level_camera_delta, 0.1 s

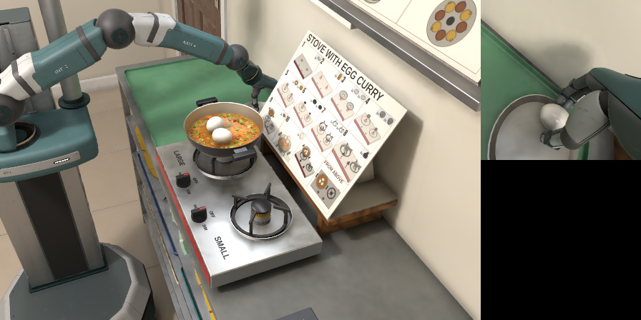R 88 854 1327, -1 100 3, 93 0 37, 49, tips 15 15 124, 21 78 125, 4 79 125. Base. Camera 887, 0 63 77, 100 0 0

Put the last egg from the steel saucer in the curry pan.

R500500500500500500493t500506500i500495500m500495500 B500500500
